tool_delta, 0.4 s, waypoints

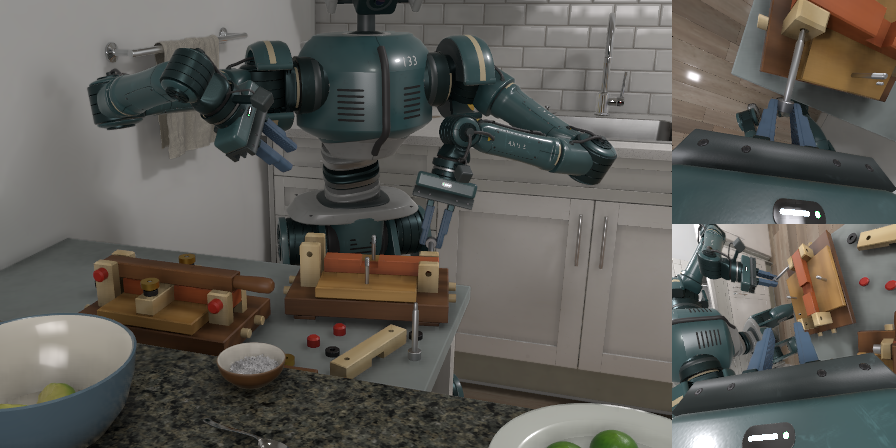R -82 262 1152, 61 65 44, -16 65 -74, 28. L 175 465 1317, -25 94 -22, -97 -22 13, 19. Base. Camera 543, 0 31 95, 100 1 0

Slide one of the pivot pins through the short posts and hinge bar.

R500500500500500500500 L526500506500500500481 B500500500
